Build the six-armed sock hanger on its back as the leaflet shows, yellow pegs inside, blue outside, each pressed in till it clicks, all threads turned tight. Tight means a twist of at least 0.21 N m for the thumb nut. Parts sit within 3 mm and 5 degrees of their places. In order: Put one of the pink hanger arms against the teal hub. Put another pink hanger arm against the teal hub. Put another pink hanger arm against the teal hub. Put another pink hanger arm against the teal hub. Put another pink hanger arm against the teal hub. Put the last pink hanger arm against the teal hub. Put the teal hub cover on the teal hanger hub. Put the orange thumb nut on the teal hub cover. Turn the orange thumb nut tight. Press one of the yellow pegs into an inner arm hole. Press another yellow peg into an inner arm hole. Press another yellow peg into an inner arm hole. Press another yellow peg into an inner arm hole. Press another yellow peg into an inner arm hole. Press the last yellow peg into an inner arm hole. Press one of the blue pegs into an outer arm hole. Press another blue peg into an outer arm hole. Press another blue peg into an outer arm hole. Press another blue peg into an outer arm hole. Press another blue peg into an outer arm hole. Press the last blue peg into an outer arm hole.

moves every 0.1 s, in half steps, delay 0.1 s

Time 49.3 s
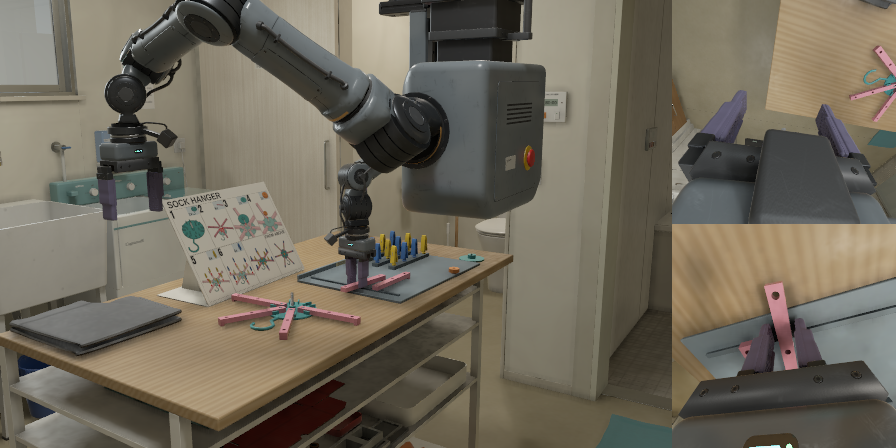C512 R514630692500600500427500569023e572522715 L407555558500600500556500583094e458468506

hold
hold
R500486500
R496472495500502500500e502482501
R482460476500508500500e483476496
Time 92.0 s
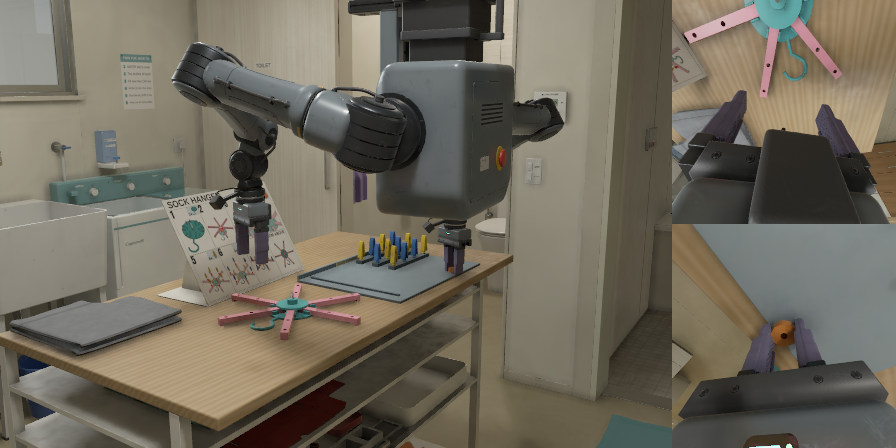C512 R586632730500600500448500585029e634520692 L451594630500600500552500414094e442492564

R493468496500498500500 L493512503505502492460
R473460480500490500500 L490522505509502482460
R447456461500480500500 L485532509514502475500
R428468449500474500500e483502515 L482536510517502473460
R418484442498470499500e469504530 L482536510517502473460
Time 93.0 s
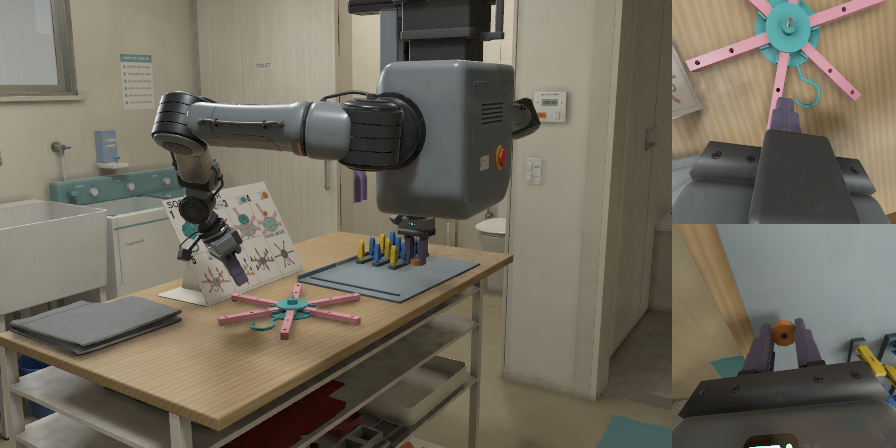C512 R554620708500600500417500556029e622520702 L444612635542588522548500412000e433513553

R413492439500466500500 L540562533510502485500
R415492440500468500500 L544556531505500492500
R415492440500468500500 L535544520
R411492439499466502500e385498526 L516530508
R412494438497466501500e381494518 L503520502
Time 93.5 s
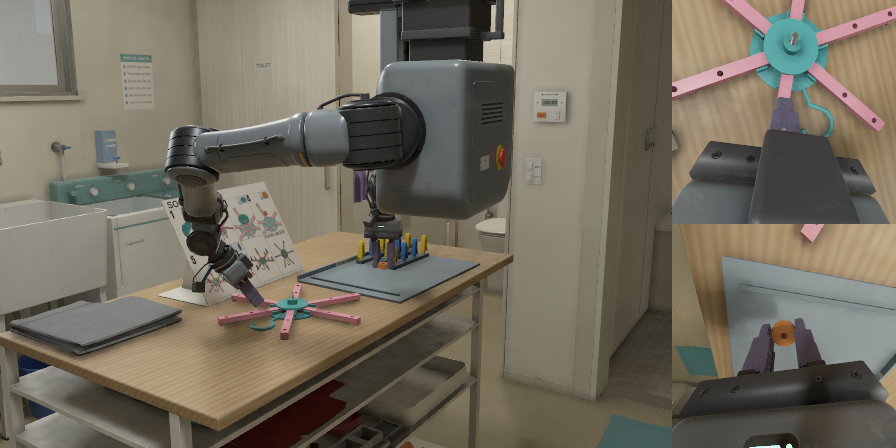C512 R529618691500600500404500527029e595521714 L454626642551582527547500412000e436528559

R413492439500468500500 L497514498
R413492439500468500500 L497512498
R414492437500468500500 L499508497
R414492437499468502500e384488480
R413492439499466502500e384476473
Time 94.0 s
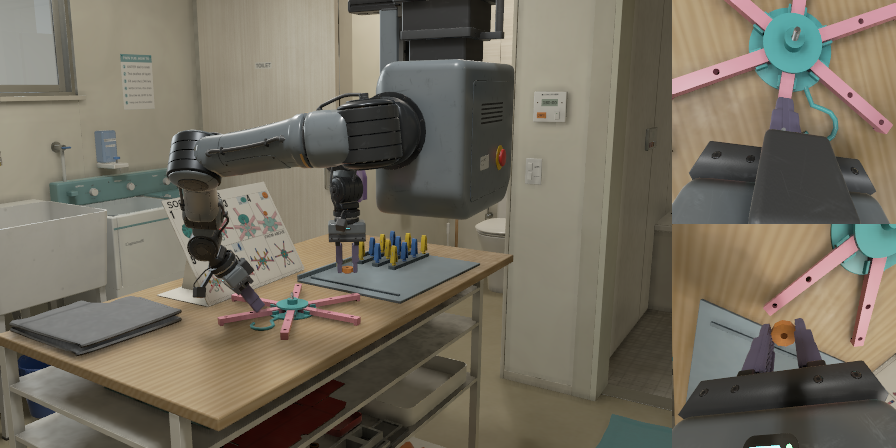C512 R505615674500600500400500496029e562520716 L453628642551582527547500412000e437530559

R414492442500466500500e390480464
R416492438500468500500e398490455
R416494438500468500500e402484448
R420506443499470502500e409482441
R430516450499474502500e427494448
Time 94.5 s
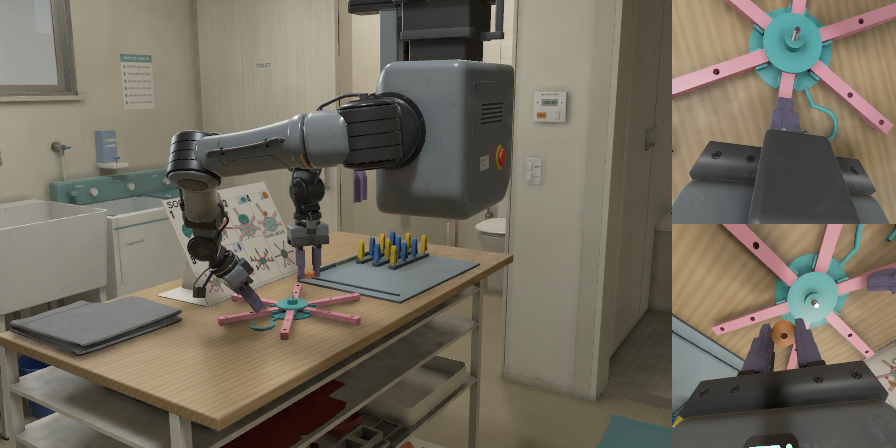C512 R480614658500600500407500464029e531515705 L453628642551581527547500412000e437530559

R456524469500482500500e452506464
R483528486e478514486
R498520496
hold
R499500502
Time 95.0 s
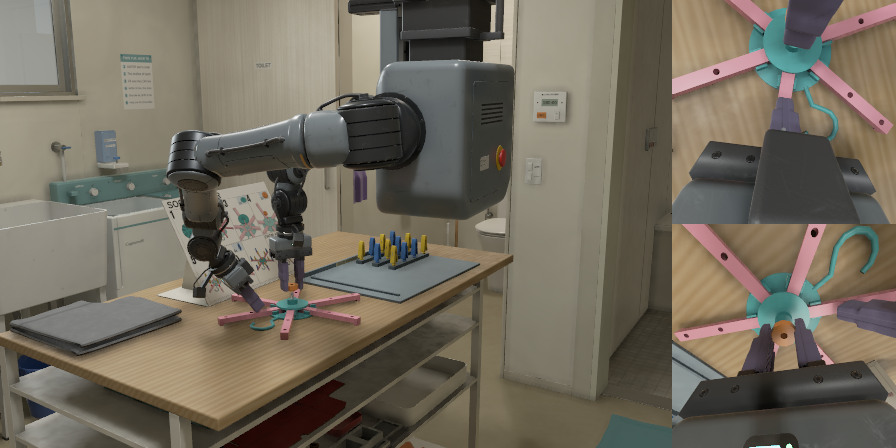C512 R472620652500600500411500455029e519516697 L453628642551581527547500412000e437530559

hold
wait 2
R501502498
R501504498
R501508498
R502512501
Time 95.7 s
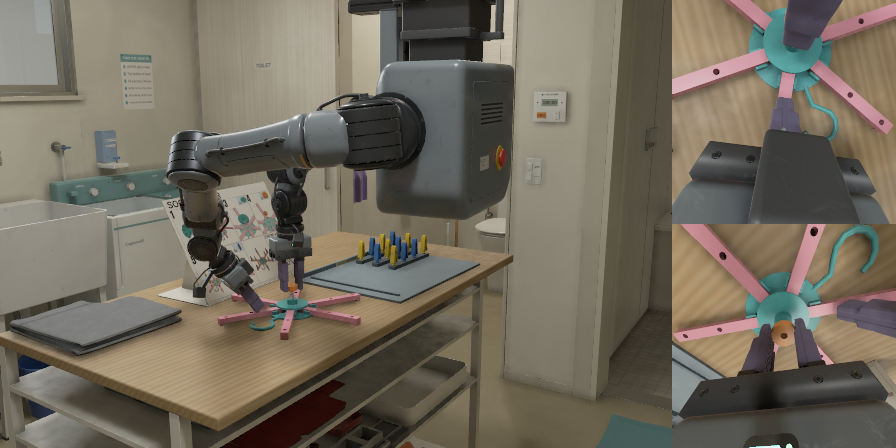C512 R472620652500600500411500455029e519517697 L453628642551581527547500412000e437530559

R502514501
R503514499
R501512498500498500500
R501512498
hold
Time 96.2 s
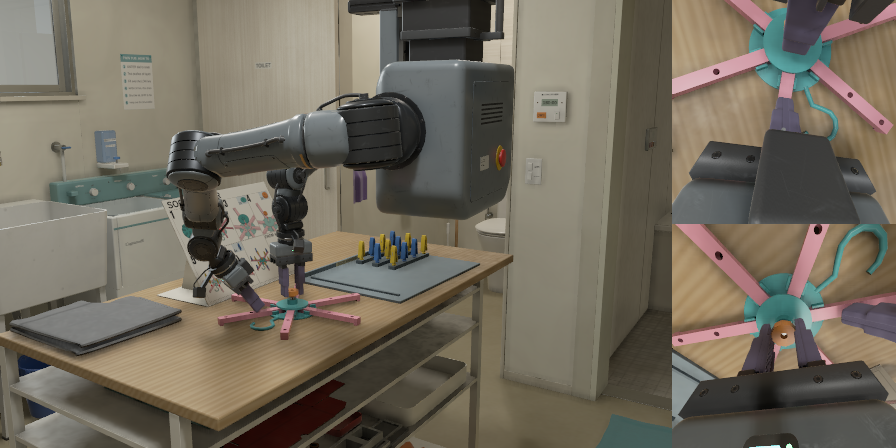C512 R472623652500600500411500454029e519519696 L453628642551582527547500412000e437530559

hold
R501506498500530500500
R501508498500562500500
R501508498500586500500
R501508498500604500500
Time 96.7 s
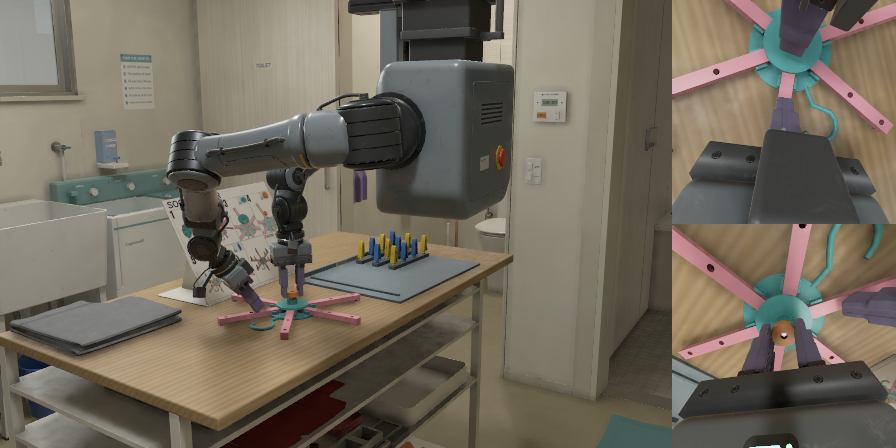C512 R472624652500600500401500484029e520522697 L453628642551582527547500412000e437530559

R501508498500612500500
R501508498500614500500
R503508499500614500500
R503508499500614500500e505506503
R503508499500614500500e498498499
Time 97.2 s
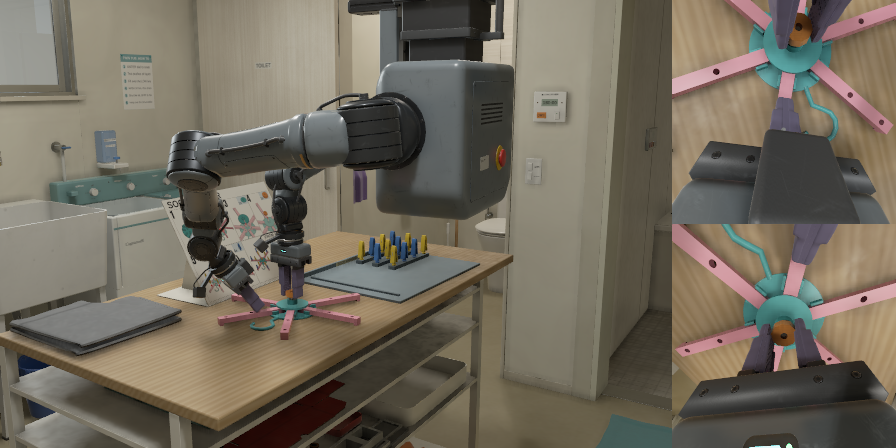C512 R472624652500600500438500578029e522527698 L453628642551582527547500412000e437530559

R503508499500614500500e501512498
R503508499500614500500e502502501
R503508499500614500500e498502499
R503508499500614500500e498502499
R503508499500614500500e500502500
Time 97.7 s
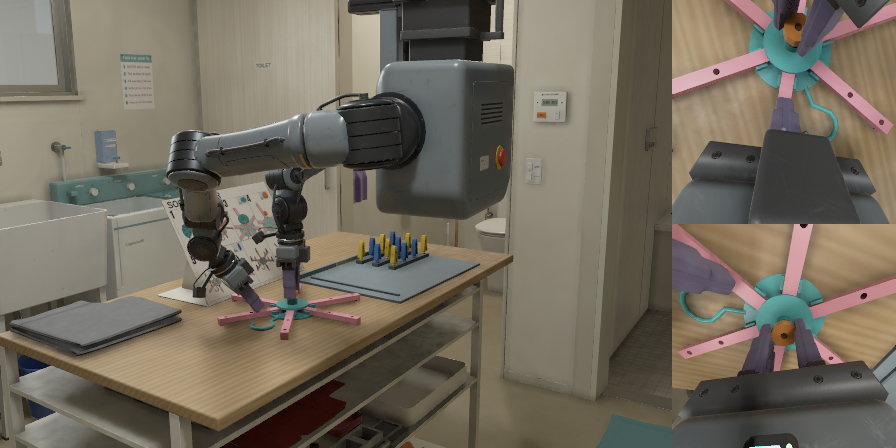C512 R472624652500600500530500595029e522527698 L453628642551581527547500412000e437530559

R503508499500614500500e501512498
R503508499500614500500e500502500
R503508499500614500500e500502500
R503508499501614498500e498508496
R503508499500614500500e498506496
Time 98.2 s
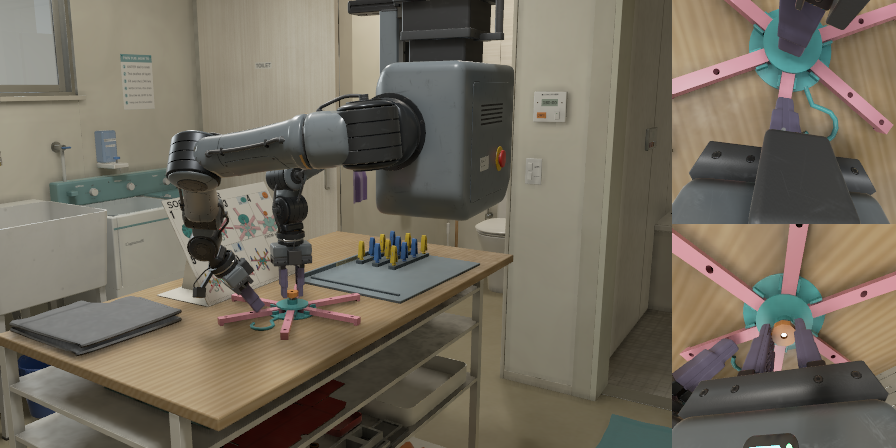C512 R472624652500600500600500508029e522528698 L453628642551582527547500412000e437530559

R503508499500614500500e500502500
R503508499500614500500e497500498
R503508499500614500500e502506501
R501508498500614500500e500502500
R501508498500616500500e500502500
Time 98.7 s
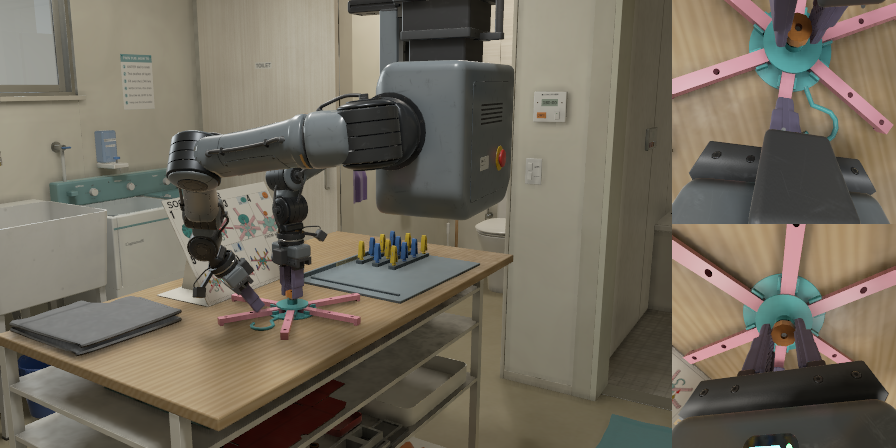C512 R472624652500600500562500422029e522527698 L453628642551582527547500412000e437530559

R501508498500614500500e504516501
R501508498500610500500e506526499
R501504498500596500500e508518503
R501500498500574500512
R501498498500542500500
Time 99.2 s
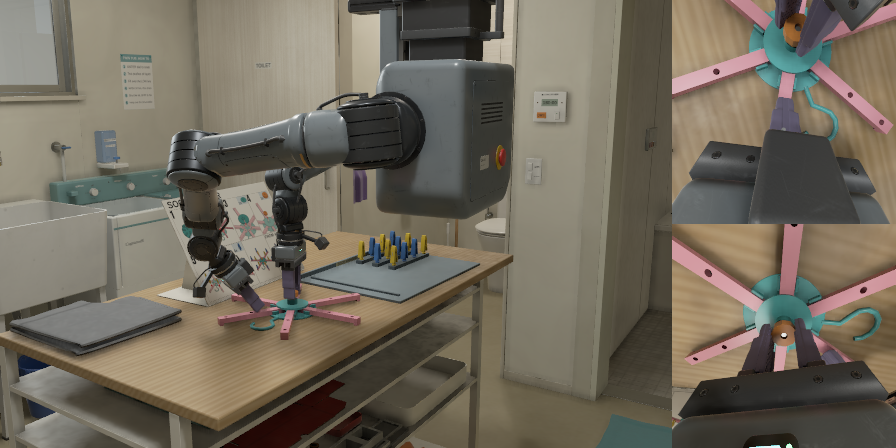C512 R472624652500600500459500409029e523531698 L453628642551582527547500412000e437530559

hold
hold
R500500500
hold
R500500500500496500500
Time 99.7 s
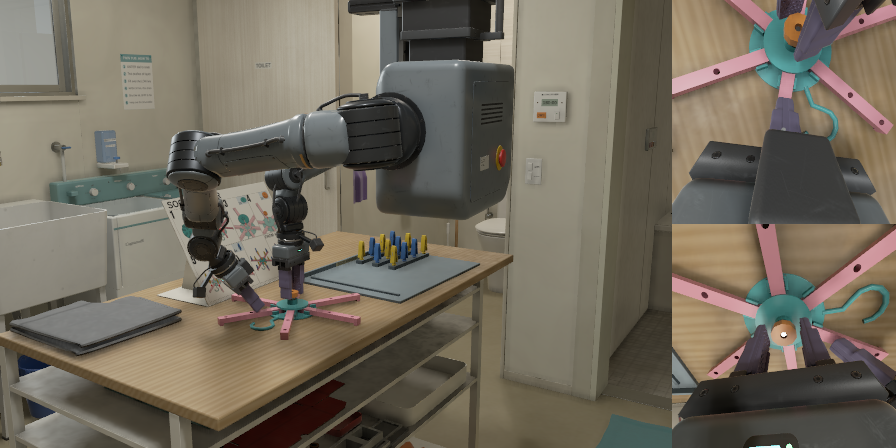C512 R472624652500600500449500414041e523531698 L453628642551582527547500412000e437530559

R500500500500470500500e493470500
R500500500500440500500
R500500500500414500500e491474496
R503502499498394499500
R502500501500386500500e494472498
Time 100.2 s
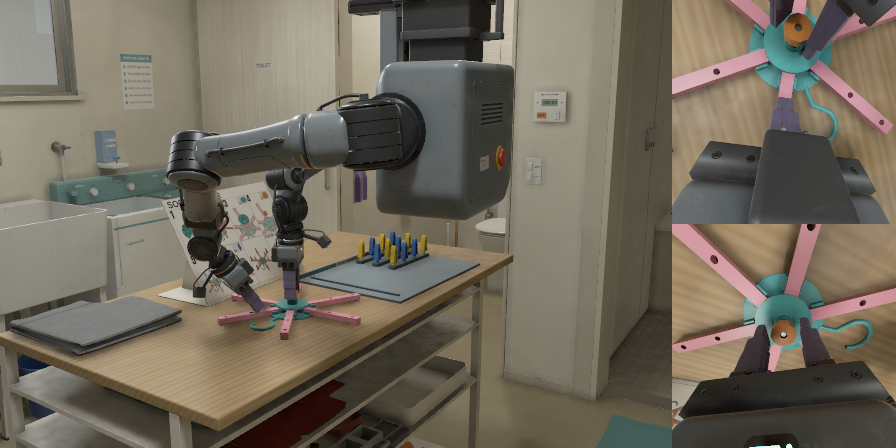C512 R472624652500600500499500400041e521526698 L453628642551582527547500412000e437530559

R500500500500384500500 Le501498503
R500500500500386500500e492486495
R500500500500386500500
R503502499500384500500
R500498500500384500500
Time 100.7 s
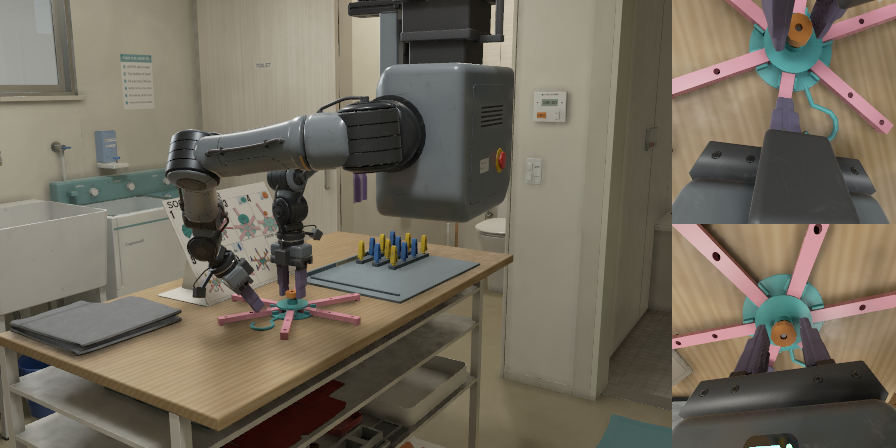C512 R473624652500600500589500455041e519520697 L453628642551582527547500412000e436530559

R500500500500384500500e489470491
R500500500500384500500
R500500500500386500500
R501502498500386500500e489468488
R500500500500384500500
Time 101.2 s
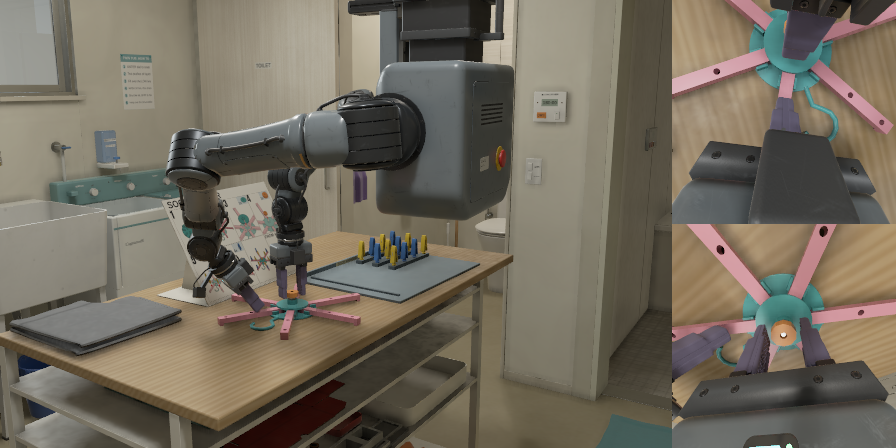C512 R472624652500600500580500560041e517513694 L453628642551582527547500412000e437530559

R497500501500384500500
R500500500500384500500e498492496
R500500500500384500500e500500500
R501500498500386500500e504504505
R501500498500386500500
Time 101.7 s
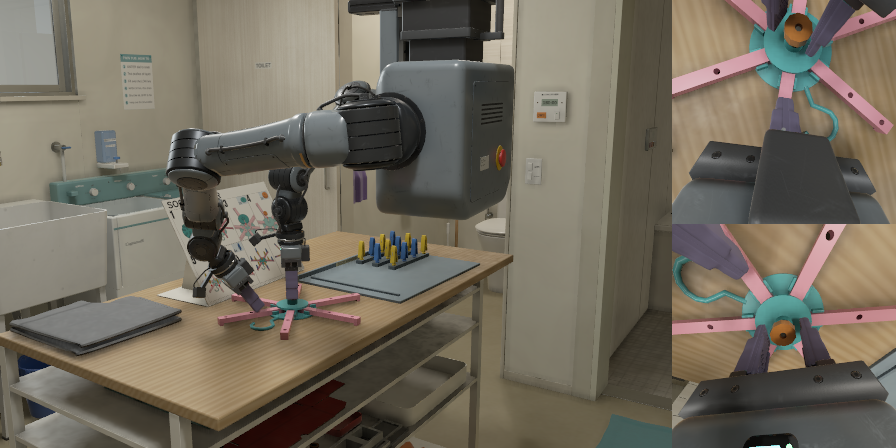C512 R472624652500600500470500596041e515508692 L453628642551582527547500412000e437530559

R503502499500384500500e500500500
R500500500500384500500e500500500
R500500500498386499500e500504500
R501500498498388499500e500500500
R501500498500404500500e504506505
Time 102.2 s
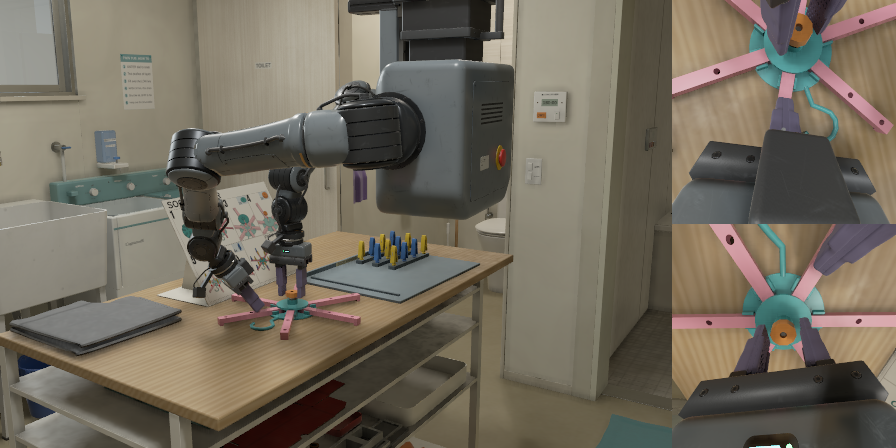C512 R472624652500600500401500517041e514508692 L453628642551582527547500412000e437530559

R501500498500426500460
R502502501500458500500
R500500500
hold
hold
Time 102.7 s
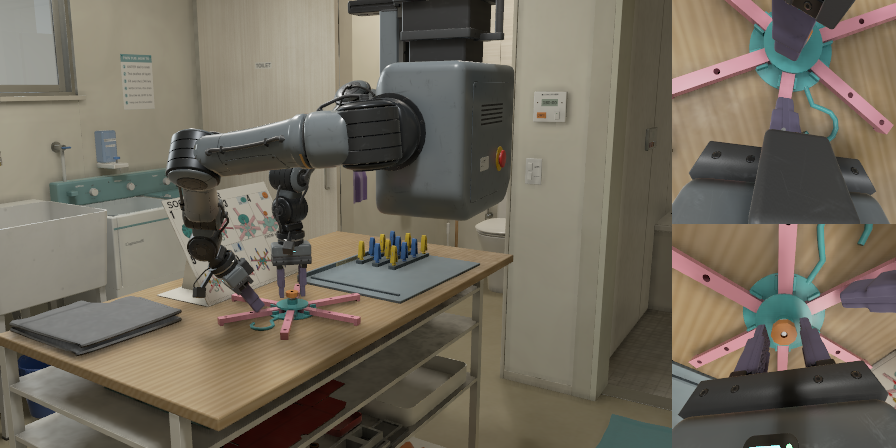C512 R472624652500600500402500481031e515508692 L453628642551582527547500412000e437530559

hold
hold
hold
R500506500500530500500
R502510501500562500500
R503510499500588500500
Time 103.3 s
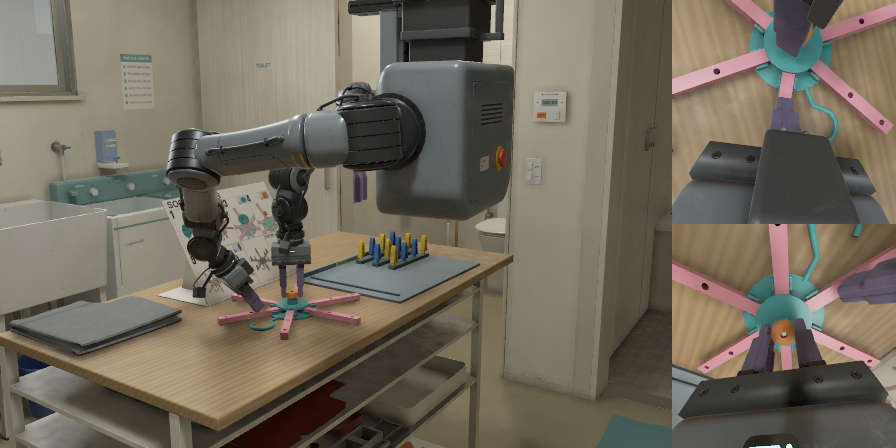C512 R472624652500600500400500497030e515509692 L453628642551582527547500412000e437530559

R503510499500608500500
R503510499500616500500
R503510499500618500500
R502510501500618500500
R502510501500618500500e506530506
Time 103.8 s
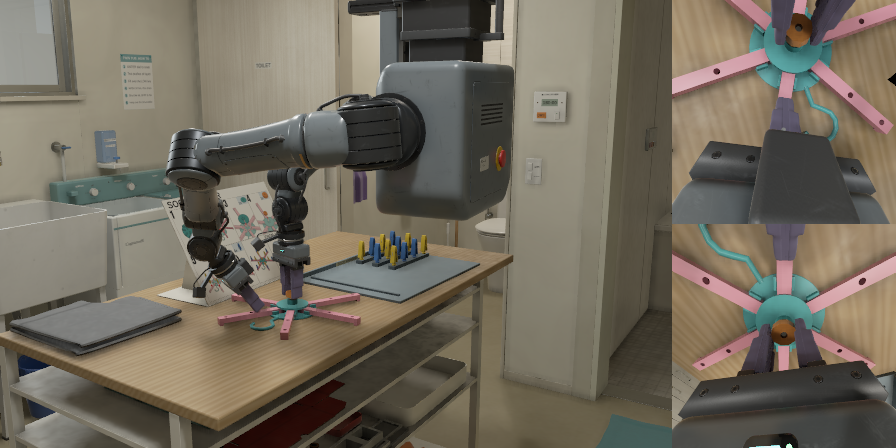C512 R472624652500600500456500590030e519518696 L453628642551582527547500412000e437530559

R502510501500616500500e505528503
R502510501500616500500e510528507
R503510499500618500500
R503510499501618498500
R503510499501618498500
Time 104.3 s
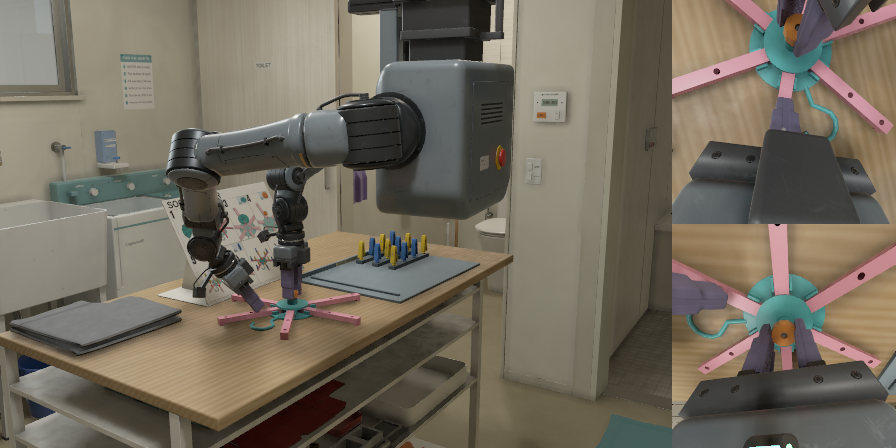C512 R472624652500600500561500579029e521525698 L453628642551582527547500412000e437530559

R503510499500618500500
R503510499500618500500e502504501
R503510499500616500500e497498498
R503510499500616500500e499508497
R503510499500618500500e502504501
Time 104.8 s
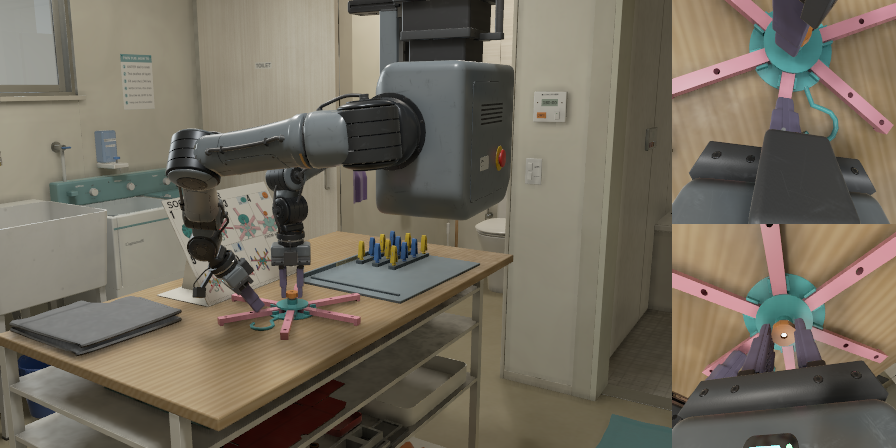C512 R472624652500600500600500491029e522527698 L453628642551582527547500412000e437530559

R503510499500618500500e502506501
R503510499500616500500e498500499
R503510499500616500500e499508497
R503510499500618500500e502502501
R502510501500618500500e500502500
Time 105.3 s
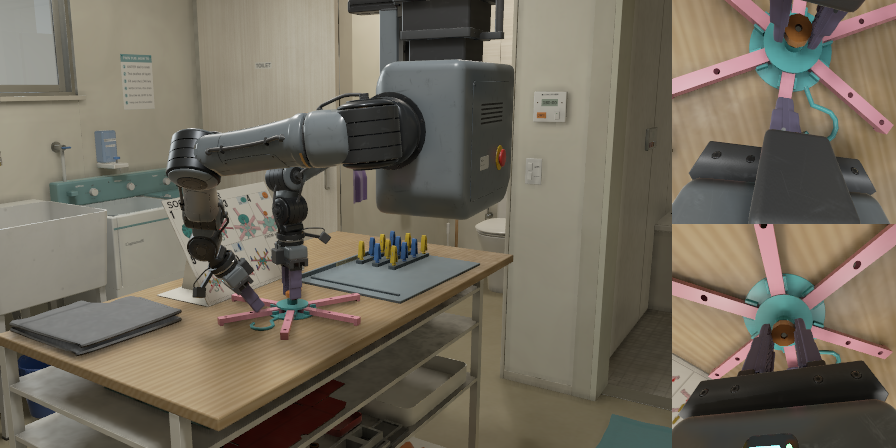C512 R472624652500600500525500403029e522527698 L453628642551582527547500412000e437530559

R502508501500614500500e504516501
R500504500500598500500e508520503
R500500500500576500512
R500500500500542500500
R500500500500514500500
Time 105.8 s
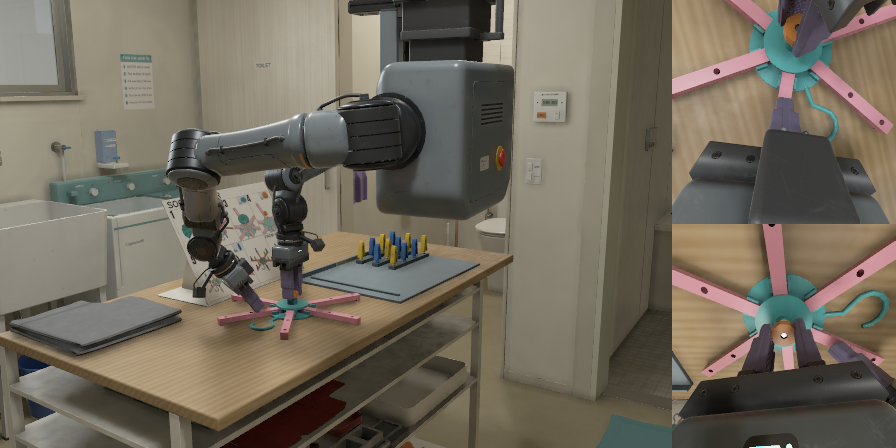C512 R472624652500600500451500413029e522530698 L453628642551582527547500412000e437530559

hold
R503500499500496500500
R502500501500472500500
R500500500500444500500
R501502498500416500500e494480498
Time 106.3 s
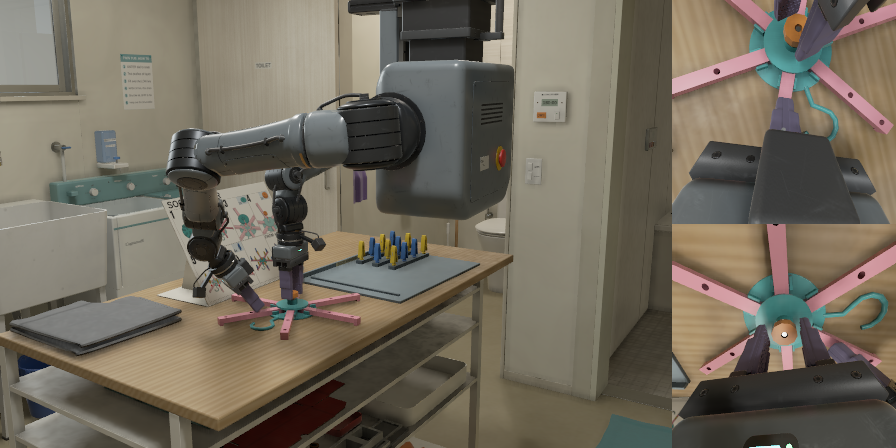C512 R472624652500600500462500407041e523530698 L453628642551582527547500412000e437530559

R501500498500398500500
R500500500500392500500
R500502500498390499500e494476498
R500500500500390500500
R501498498500390500500
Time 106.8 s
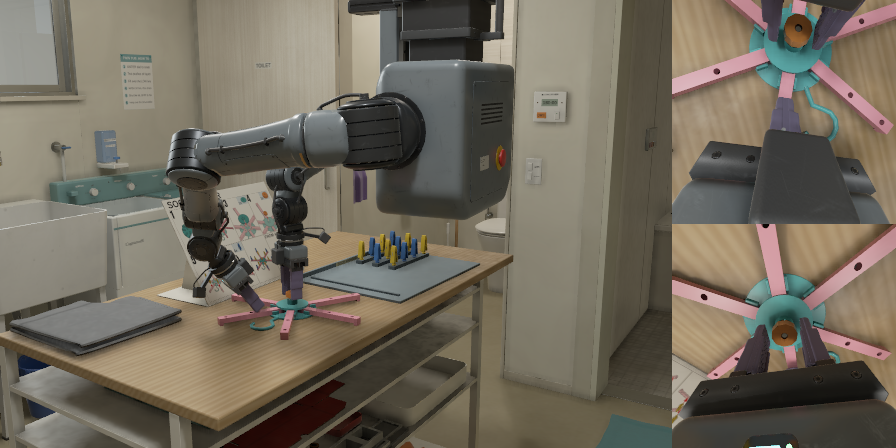C512 R472624652500600500557500418041e521525698 L453628642551582527547500412000e437530559

R501500498500390500500e488474492
R500502500500390500500
R500500500500390500500
R501500498500390500500e489472491
R503500499500390500500
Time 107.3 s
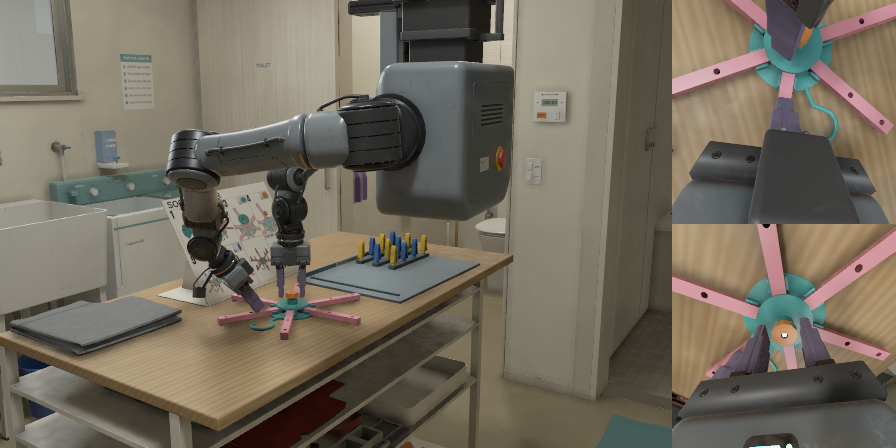C512 R472624652500600500600500510041e518518696 L453628642551582527547500412000e437530559

R500500500500388500500
R500500500500388500500e489472488
R500500500500390500500
R500500500500390500500
R501502498500390500500e498492496
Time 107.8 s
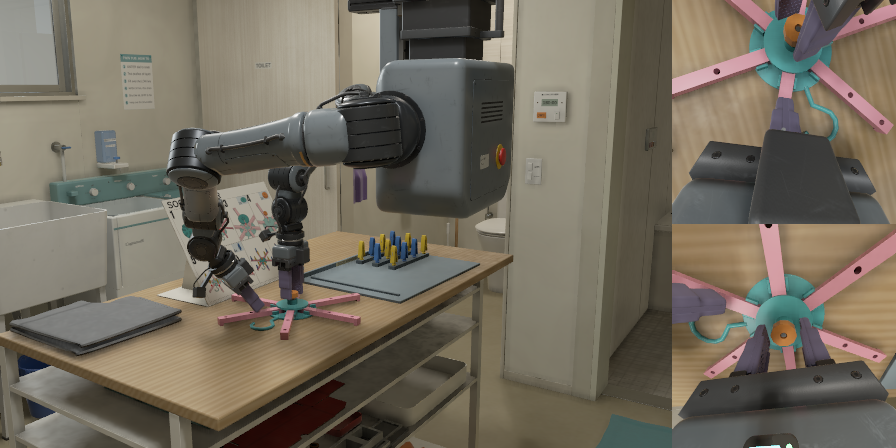C512 R472624652500600500529500596041e515509692 L453628642551582527547500412000e437529559

R500500500500390500500
R502500501500390500500e502500501
R500498500500390500500
R501502498498390499500e500502500
R499500497500390500500e502506504
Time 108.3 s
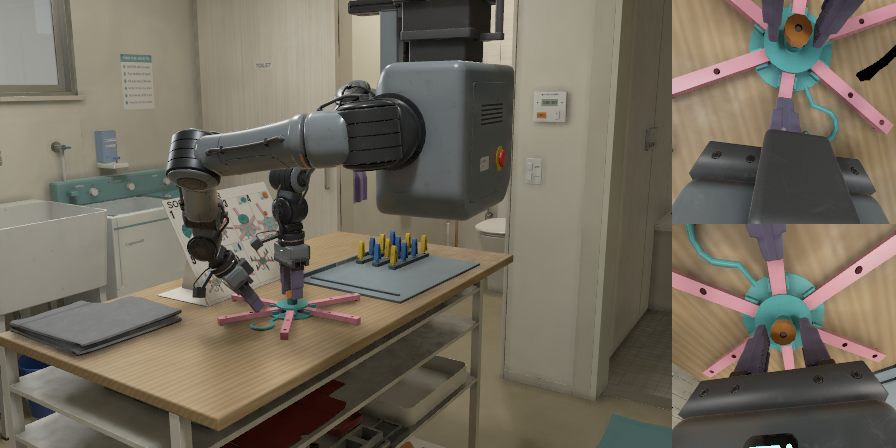C512 R472624652500600500431500572041e514508692 L453628642551582527547500412000e437530559

R502500501500390500500e500504500
R500500500500390500500e500498500
R501502498500394500500e500500500
R501500498500408500500
R500500500500430500460
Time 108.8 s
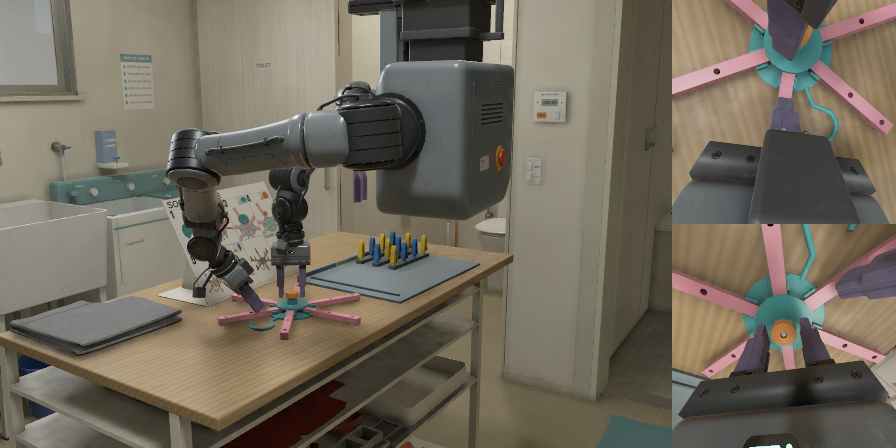C512 R472624652500600500402500481041e514508691 L453628642551582527547500412000e437530559

R500500500500462500500
R503502499500488500500
hold
hold
hold
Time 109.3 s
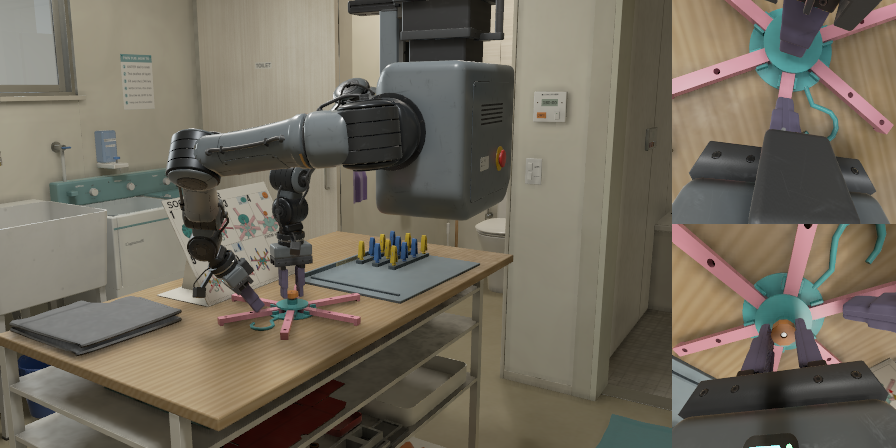C512 R472624652499600500407500464030e514506691 L453628642551582527547500412000e437530559

R500500500
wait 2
R500504500500528500500
R503508499500560500500
R503510499500584500500e516550523
R501510498498602499500
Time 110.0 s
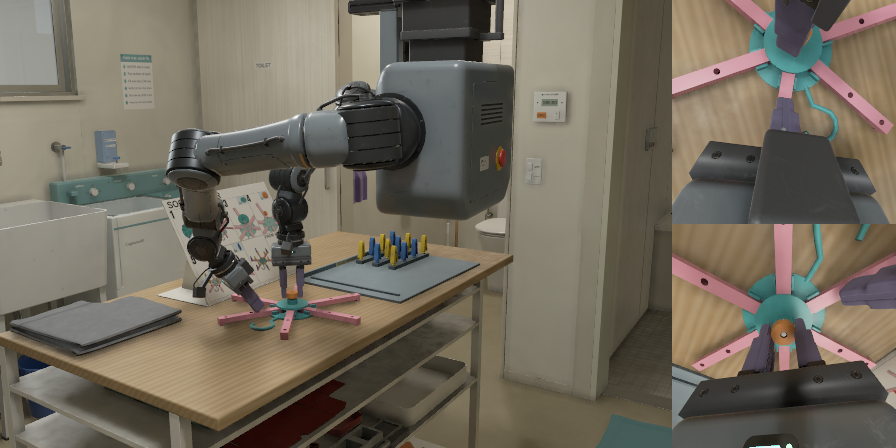C512 R472624652500600500400500503029e516512693 L453628642551582527547500412000e437530559

R501510498498610499500
R501510498500612500500
R501510498500612500500
R501510498500612500500
R501510498500612500500
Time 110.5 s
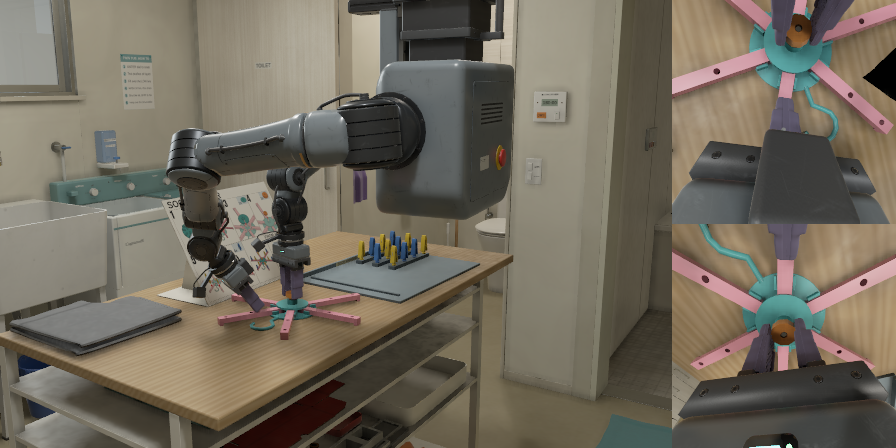C512 R472624652500600500445500583029e519519696 L453628642551582527547500412000e437530559

R500510500500612500500e505514503
R500510500500612500500e503510502
R500510500500612500500
R500510500502612501500
R500510500500612500500
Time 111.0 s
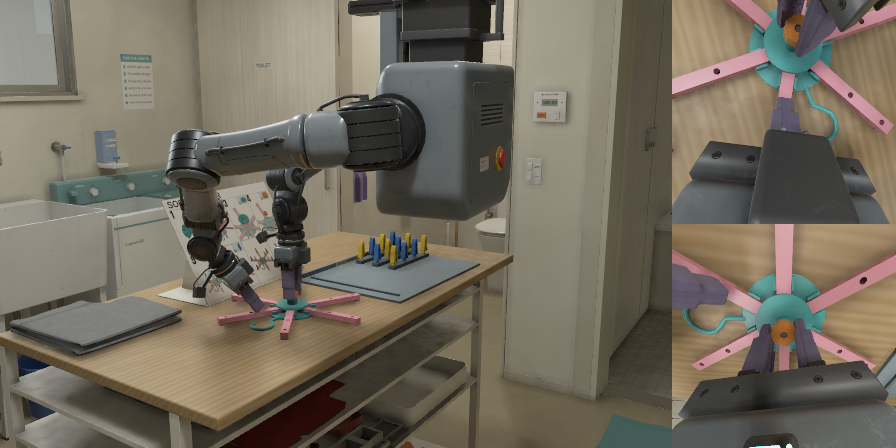C512 R472625652500600500555500584029e521526698 L453628642551582527547500412000e437530559

R502510501500612500500
R502510501500612500500e503514499
R502510501500610500500e497494498
R502510501500612500500e497496498
R502510501500612500500e501512498
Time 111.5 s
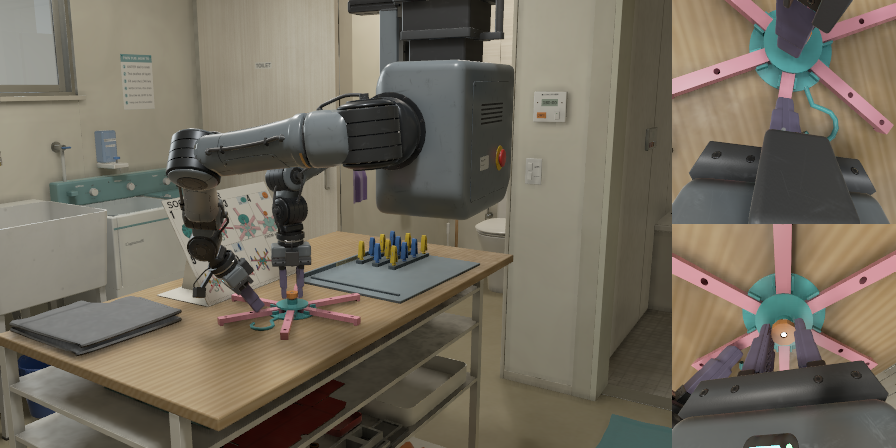C512 R472625652500600500600500493029e522528698 L453628642551582527547500412000e437530559

R502510501500612500500e502502501
R502510501500612500500e502504501
R503510502500612500500e502504501
R503510502500612500500e502502501
R504510501501610498500e503514499
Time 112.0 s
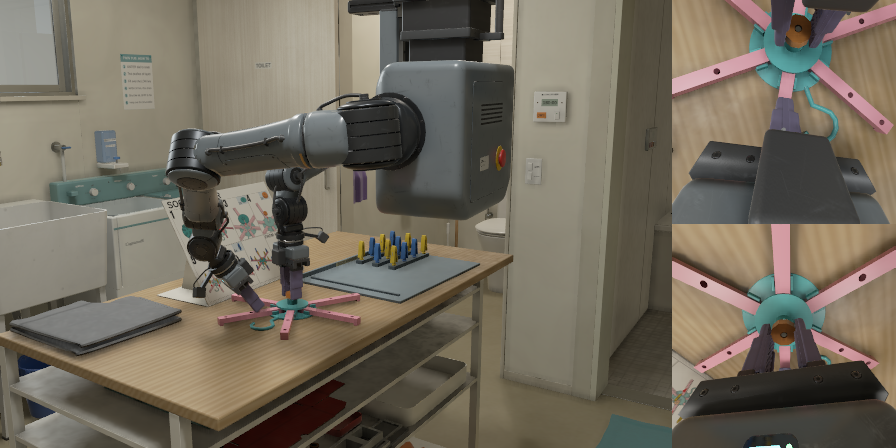C512 R472625652500600500551500414029e522528698 L453628642551582527547500412000e437530559

R504510501501612498500e500504500
R504510501500610500500e500500500
R503506499500592500500
R503502499500570500512
R503500499500540500500
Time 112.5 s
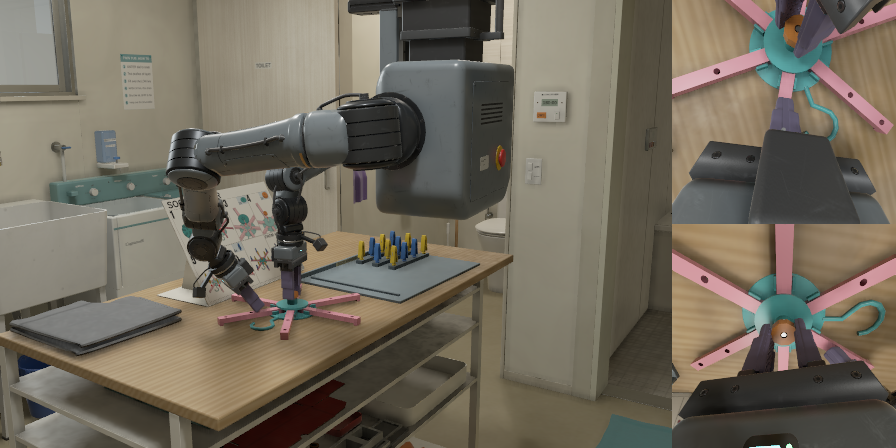C512 R472625652500600500459500409029e522529698 L453628642551582527547500412000e437530559

hold
hold
hold
hold
R500500500500496500500
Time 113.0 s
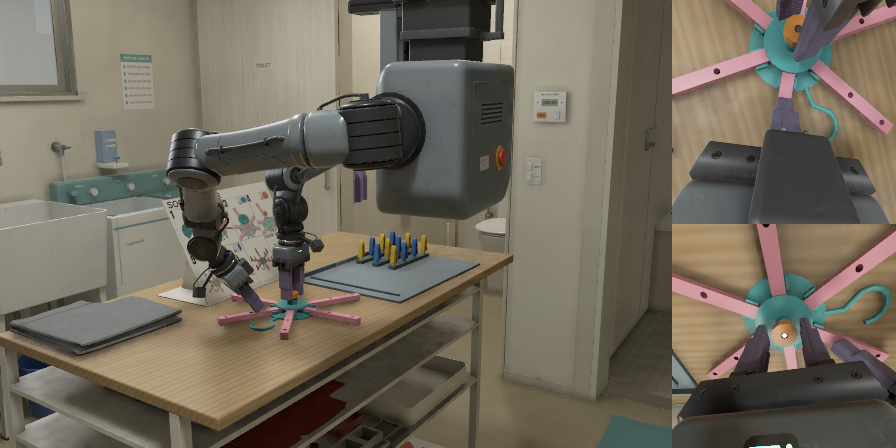C512 R472625652500600500449500414041e523530698 L453628642551582527547500412000e437530559

R500500500500474500500
R500500500500446500500
R501500498500418500500e492480497
R501502498500400500500
R500502500500394500500
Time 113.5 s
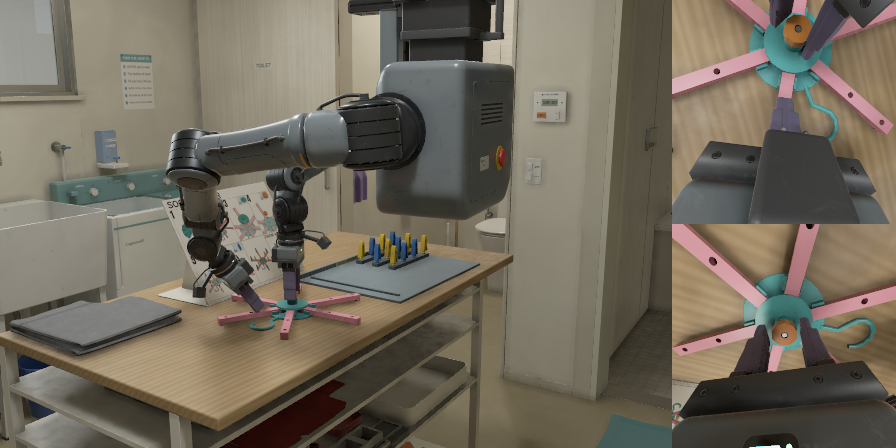C512 R472625652499600500506500400041e522527698 L453628642551582527547500412000e437530559

R500500500501392498500e488478492
R501500498501392498500
R500500500500392500500e490476493
R501502498500392500500
R500500500500392500500e488474492
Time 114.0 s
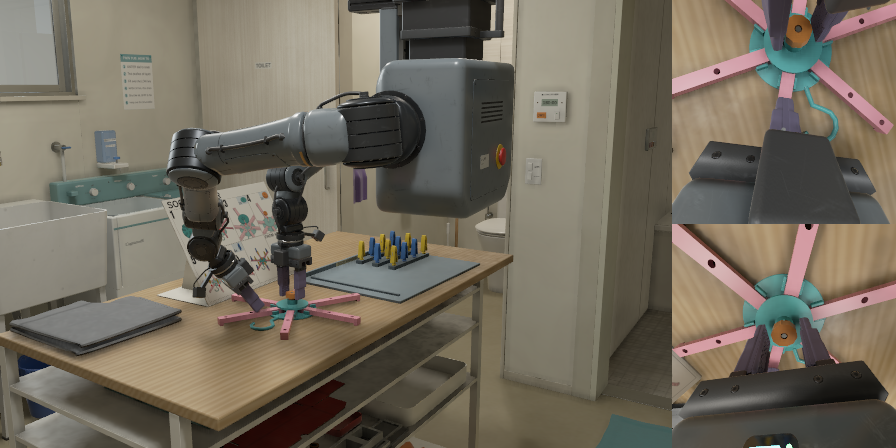C512 R472625652500600500589500455041e519520696 L453628642551582527547500412000e437529560

R501500498498392499500
R500498500500392500500
R501500498500392500500e489468491
R502502501500392500500
R502500501500394500500
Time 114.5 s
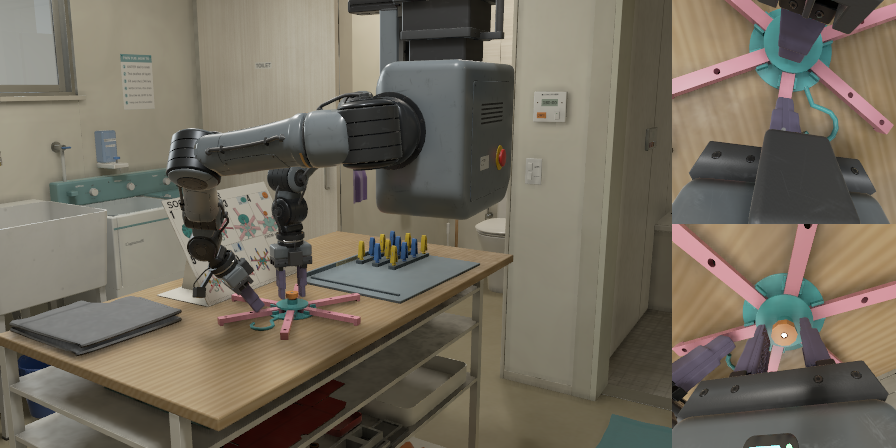C512 R472625652500600500584500554041e516513694 L453628642551582527547500412000e437530559

R501500498500394500500e488472485
R500500500500392500500e492480490
R500500500500392500500e498494496
R501500498500392500500e500500500
R501500498500392500500e500500500
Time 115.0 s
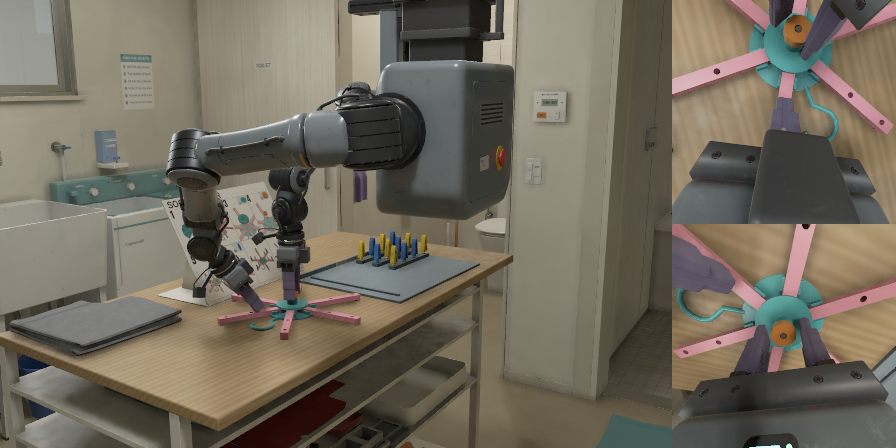C512 R472625652500600500496500600041e514509692 L453628642551582527547500412000e437530559

R500502500500392500500e500500500
R500502500500392500500e500500500
R501500498500392500500e500500500
R500500500500392500500e500498500
R502500501500392500500e504504505
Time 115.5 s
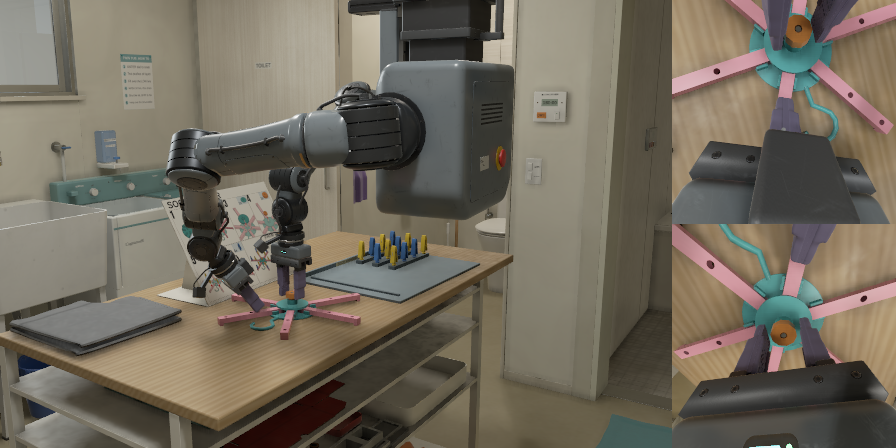C512 R472625652500600500417500556041e514509692 L453628642551582527547500412000e437530559

R503500499500396500500
R501502498501412498500
R498500499501432498460
R500500500498462499500
hold
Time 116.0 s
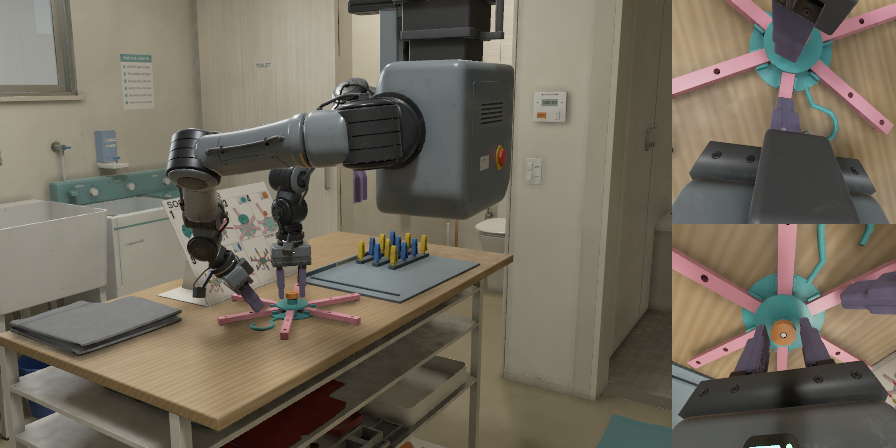C512 R472625652500600500403500476041e513506690 L453628642551582527547500412000e437530559

R502500501500498500500
hold
hold
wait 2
R501504498500528500500
R501508498500560500500e511536517
